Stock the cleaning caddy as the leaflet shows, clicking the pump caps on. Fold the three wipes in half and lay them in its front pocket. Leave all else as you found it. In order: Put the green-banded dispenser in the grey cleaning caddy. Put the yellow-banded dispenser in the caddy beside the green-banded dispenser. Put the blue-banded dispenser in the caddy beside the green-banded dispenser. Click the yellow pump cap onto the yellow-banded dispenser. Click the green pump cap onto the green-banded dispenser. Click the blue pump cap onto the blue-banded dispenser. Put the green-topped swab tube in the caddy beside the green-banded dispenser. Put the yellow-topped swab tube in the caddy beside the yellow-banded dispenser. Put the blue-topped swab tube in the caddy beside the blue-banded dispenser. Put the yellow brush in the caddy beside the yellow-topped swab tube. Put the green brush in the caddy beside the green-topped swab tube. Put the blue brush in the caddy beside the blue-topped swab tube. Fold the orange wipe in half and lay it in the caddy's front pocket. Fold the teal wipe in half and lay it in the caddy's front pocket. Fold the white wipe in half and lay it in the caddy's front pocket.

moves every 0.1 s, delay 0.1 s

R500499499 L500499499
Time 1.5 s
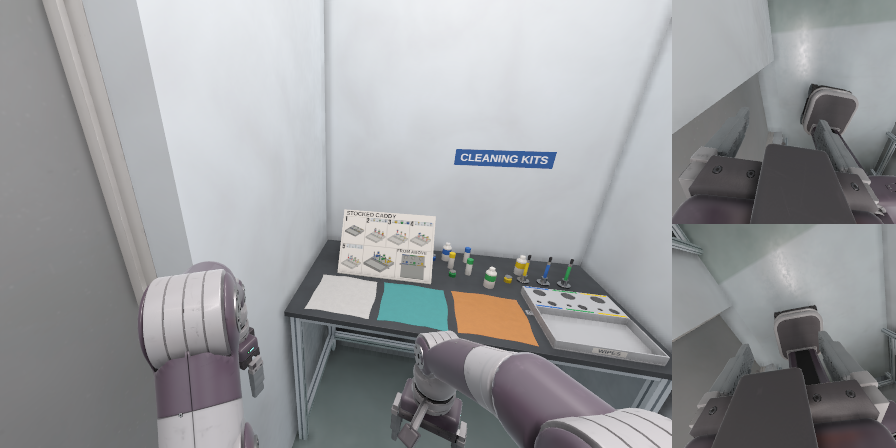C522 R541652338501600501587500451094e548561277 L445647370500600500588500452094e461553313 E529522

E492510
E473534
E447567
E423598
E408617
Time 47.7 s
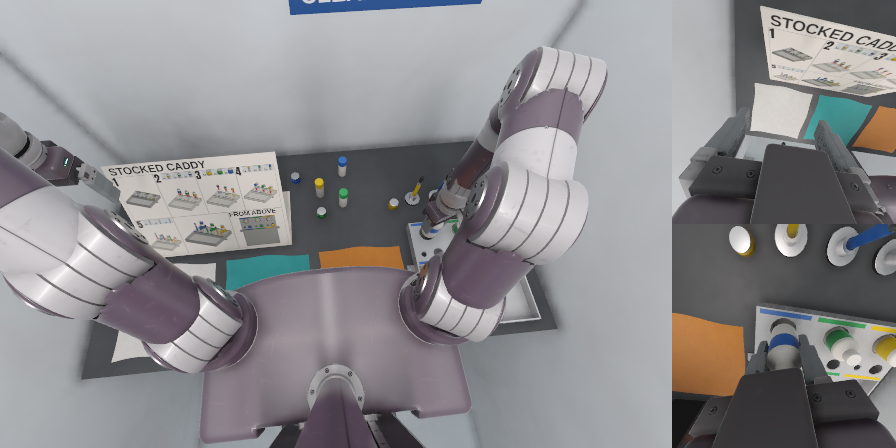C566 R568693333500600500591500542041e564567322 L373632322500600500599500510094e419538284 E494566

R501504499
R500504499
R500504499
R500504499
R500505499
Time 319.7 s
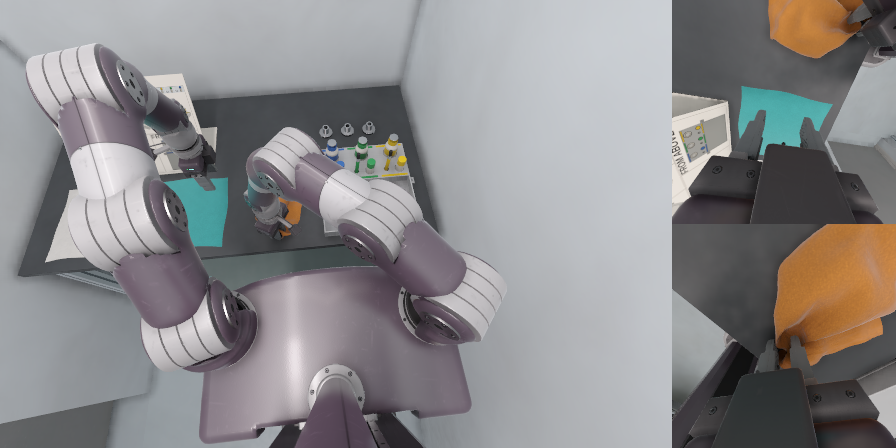C566 R455713337500600500542500591020e482594315 L411676361500600500510500400050e427564320 E494566

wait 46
R501499499500500501514
hold
hold
hold
hold
hold
R501492500500500500503
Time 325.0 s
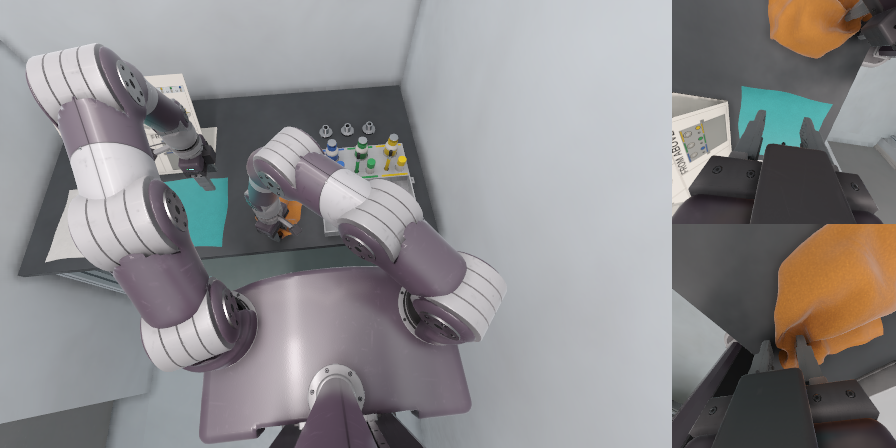C566 R455713337500600500542500591034e482594315 L411676361500600500510500400050e427565320 E494566

R501485502500500500510
R502478503 L501499499
R504474505500499500500
R508474510500493500500
R511477514500487499504
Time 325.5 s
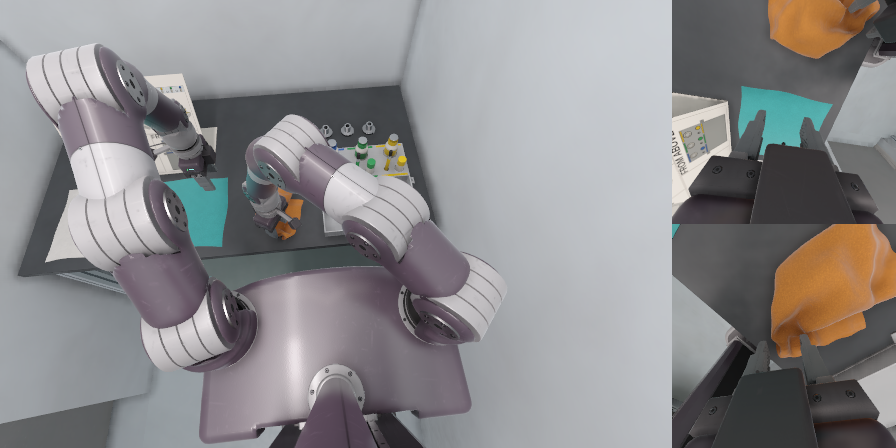C566 R456704338499600500541500591044e484587315 L411676361500600500510500400050e427565320 E494566

R513479517500484499500
R513480519500484500500
R514484520500484500500
R514488521501484500500
R512495520501485500500
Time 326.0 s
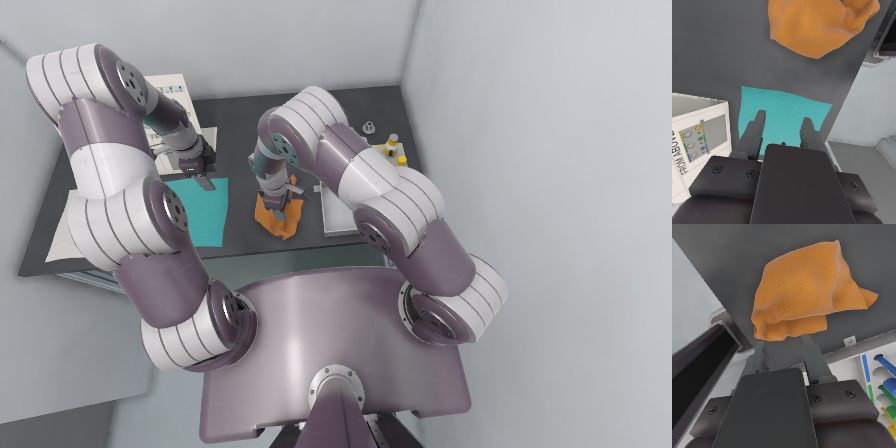C566 R462694348500600500514500599048e491579319 L411676361500600500510500400050e427565320 E494566

R510501519500487500500
R508503515500490499500
R506502510500493499500
R503501504
R502500500501499501500
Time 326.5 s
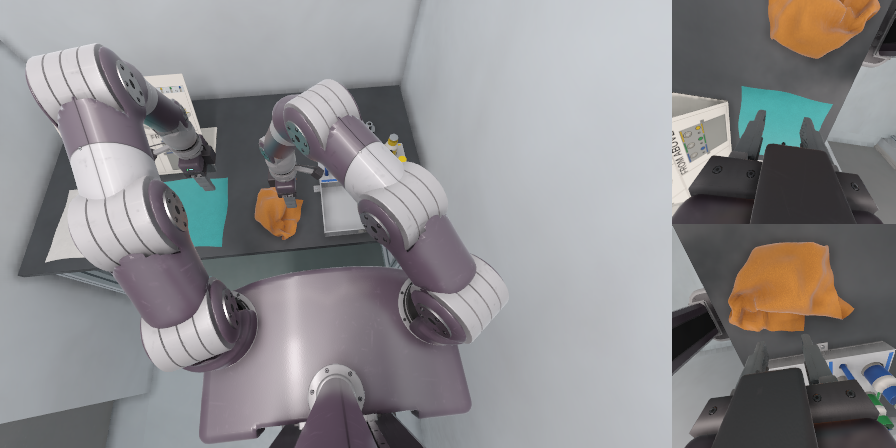C566 R467693357501600500491500600048e495581324 L411676361500600500510500400050e427565320 E494566

hold
R501499499
hold
R501503500500501500500
R501506500500503500500
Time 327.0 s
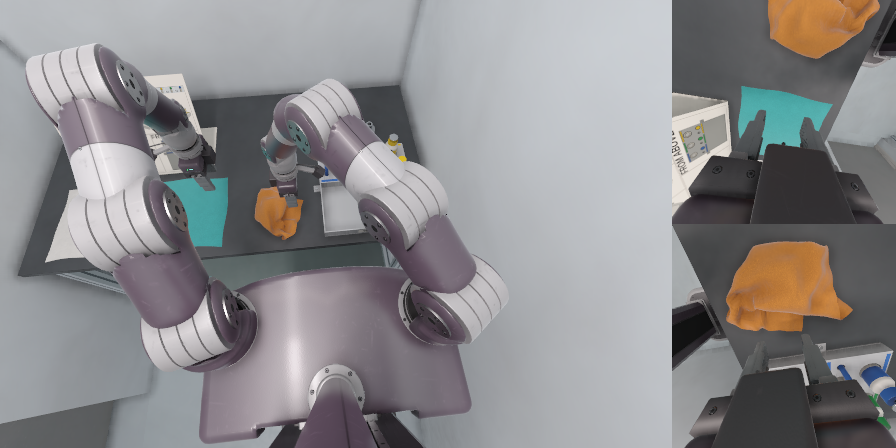C566 R467694358500600500490500600048e495581324 L411676361500600500510500400050e427565320 E494566

R502510499500504500500
R503514499500505500500
R503518499500506500500
R503520499500507500500
R503522499500506500500
